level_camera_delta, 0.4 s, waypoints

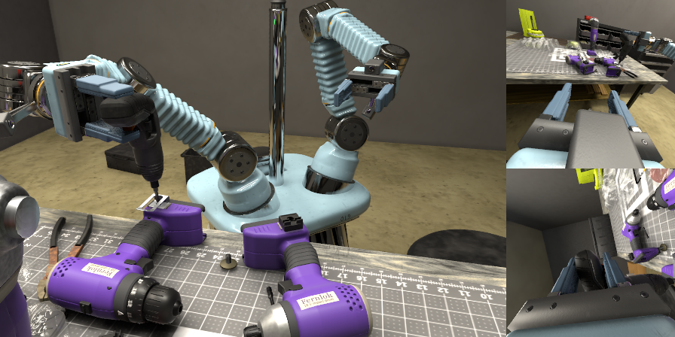R -164 148 512, 81 2 -58, 0 100 4, 46. L 202 213 811, -50 16 -85, -86 0 50, 70. Camera 366, 0 40 92, 100 1 0

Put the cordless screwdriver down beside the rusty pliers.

R500500500500500500490 L500500500500500500500
